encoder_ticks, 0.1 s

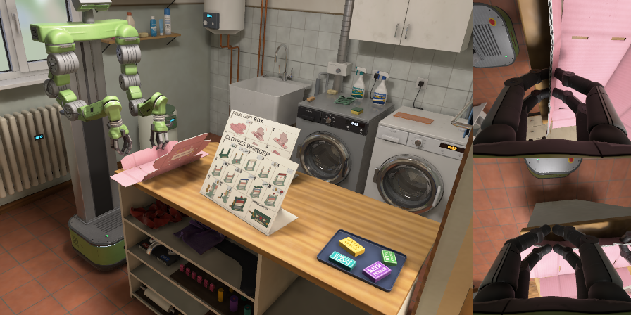R joints -5 -32 76 70 67 -146 -21, 428 -135 931, 1 14 -99, 4 99 14, 2, tips 19 -9 147, 18 8 147, -18 8 147, -18 -8 147. L joints -15 -8 36 90 60 -138 -113, 477 58 902, 14 -16 -98, 99 -4 15, 0, tips 18 8 143, 18 -4 142, -18 -6 142, -18 6 142. Torso joints 746. Base. Camera 1943 -1141 1739, -56 71 -43, 78 63 4
1996,1679,2912,2841,2812,386,1808,2,19,-9,147,18,8,147,-18,8,147,-18,-8,147,1875,1960,2457,3074,2731,476,768,0,18,8,143,18,-4,142,-18,-6,142,-18,6,142,746,0,0,2048

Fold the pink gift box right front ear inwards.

1999,1669,2905,2854,2806,393,1800,0,19,-4,146,18,2,145,-18,2,145,-18,-2,145,1875,1964,2452,3068,2727,480,766,0,18,-14,129,18,27,120,-18,26,120,-18,-26,120,746,0,0,2048
